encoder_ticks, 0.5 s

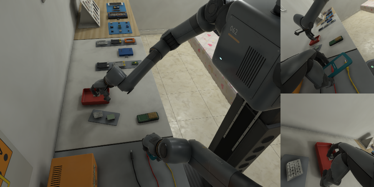R joints 18 44 -43 92 8 -79 98, 568 -329 51, 1 1 -100, 61 -79 0, 26, tips 17 17 108, 27 76 109, 6 44 75, -13 40 66. L joints 59 63 -104 123 33 -22 28, 394 53 78, -1 0 -100, -30 95 0, 43, tips 16 -16 123, 26 -76 124, 6 -76 124, -14 -43 57. Torso joints 764. Base. Camera 555 400 783, -19 -68 -70, -97 25 2
2254,2550,1555,3094,2136,1151,3159,26,17,17,108,27,76,109,6,44,75,-13,40,66,2720,2769,867,3450,2425,1801,2371,43,16,-16,123,26,-76,124,6,-76,124,-14,-43,57,764,0,0,2048

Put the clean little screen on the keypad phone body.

2343,2260,1582,2927,2092,784,3541,26,17,17,108,27,76,109,6,44,74,-13,40,66,2721,2768,868,3451,2426,1799,2372,27,18,-33,120,26,-67,123,6,-67,122,-13,-43,57,763,0,0,2048
